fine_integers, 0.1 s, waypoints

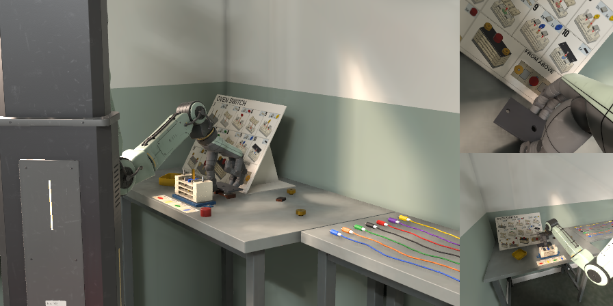R 514 -314 36, 0 0 -100, 60 -80 0, 49, tips 20 21 149, 31 88 150, 8 88 150, -13 50 69. Base. Camera -1643 -488 545, 98 7 -19, 7 -100 0
51400,-31387,3597,29815,9872,40,4861,1953,2060,14867,3061,8821,15020,800,8841,14959,-1339,5013,6865,0,0,0

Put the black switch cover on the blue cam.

51417,-31395,6922,29830,9792,31,3422,2059,4008,14549,2962,7801,14853,827,7922,14749,-1337,5040,6794,-7,0,1
